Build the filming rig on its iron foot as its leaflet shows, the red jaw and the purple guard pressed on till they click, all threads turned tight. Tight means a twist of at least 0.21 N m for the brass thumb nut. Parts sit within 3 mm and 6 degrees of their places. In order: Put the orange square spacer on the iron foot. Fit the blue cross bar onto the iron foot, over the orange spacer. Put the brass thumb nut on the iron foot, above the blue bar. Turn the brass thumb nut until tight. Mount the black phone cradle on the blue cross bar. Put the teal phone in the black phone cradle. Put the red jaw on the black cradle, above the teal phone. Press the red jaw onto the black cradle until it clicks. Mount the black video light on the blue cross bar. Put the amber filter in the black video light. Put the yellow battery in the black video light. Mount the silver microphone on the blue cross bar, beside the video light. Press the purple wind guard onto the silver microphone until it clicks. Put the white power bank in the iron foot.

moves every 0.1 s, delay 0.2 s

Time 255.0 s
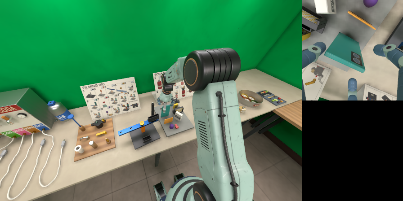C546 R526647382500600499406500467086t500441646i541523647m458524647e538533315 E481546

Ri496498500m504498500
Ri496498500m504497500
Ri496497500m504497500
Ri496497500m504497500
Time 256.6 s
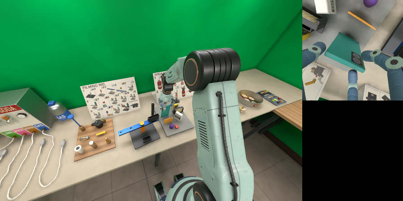C546 R526647382500600499406500467055t500441646i521512647m479512647e538533315 E481546

Ri495497500m505497500
Ri495497500m505497500
Ri495497500m505497500
Ri495497500m505497500
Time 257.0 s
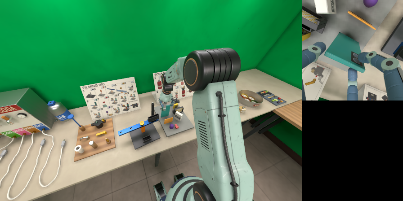C546 R526647382500600499406500467047t500441646i515509647m484509647e538533315 E481546

Ri495497500m505497500
Ri495497499m505497499
Rt500504500i498499499m502499499
Rt500510500i492496495m508496495
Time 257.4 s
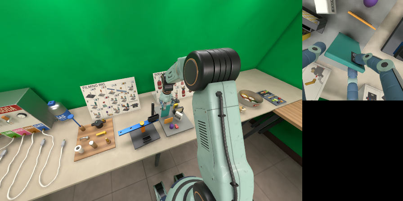C546 R526647382500600499406500467040t500441646i511506647m489506647e538533315 E481546

Rt500517500i484491490m516492490
Rt500522498i477487483m523487483
Ri476487483m524487483
Rt500520497
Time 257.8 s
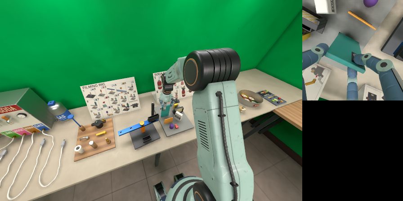C546 R526647382500600500406500467033t500448647i510504646m490504646e538533314 E481546

Rt500519497m523489484
hold
Ri476489483
hold
hold
hold
hold
Rm523490484
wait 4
Ri476490483m524491484
hold
hold
hold
R500483500
R500465500
